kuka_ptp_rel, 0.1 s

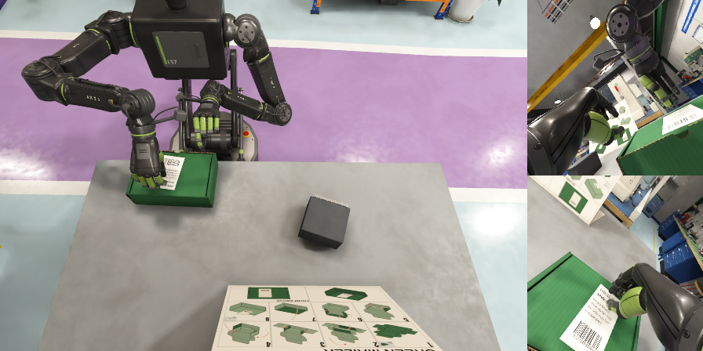R joints 102 21 -89 92 66 -82 72, 552 -19 908, 1 2 -100, 100 2 1, 10, tips 15 34 124, 21 59 125, 4 60 126, -12 59 121, -27 61 110. L joints 27 25 -53 141 -48 -76 54, 454 88 934, 91 0 -41, -41 -1 -91, 9, tips 15 -29 125, 16 -64 125, 7 -44 74, -10 -40 66, -21 -40 59. Torso joints 251. Base. Camera 939 256 1657, -46 2 -89, 1 100 2

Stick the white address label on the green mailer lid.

R: PTP_REL {A1 -0.47, A2 0.37, A3 -0.20, A4 1.40, A5 -0.59, A6 -0.13, A7 1.07}
R: GRIP(8.7)
L: PTP_REL {A1 -0.05, A2 3.68, A3 3.52, A4 0.21, A5 3.29, A6 2.29, A7 1.87}
